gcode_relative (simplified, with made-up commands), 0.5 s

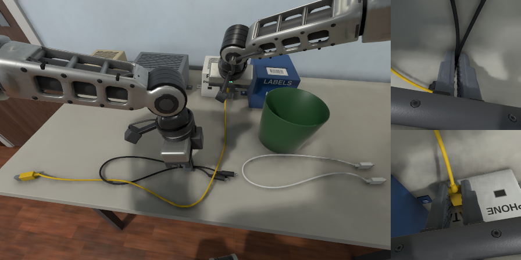R 578 -185 841, 43 -12 -90, 28 96 0, 15. L 350 -32 814, -3 -14 -99, 97 -24 0, 6. Base. Head -9 47. Camera 119 -13 1187, 67 -11 -74, -16 -99 0

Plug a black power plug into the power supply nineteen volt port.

T1 G91 G1 X0.0 Y0.0 Z0.0 A0.0 B0.0 C0.0 S0.0
T2 G91 G1 X5.3 Y14.4 Z1.0 A0.0 B0.0 C0.6 S6.3
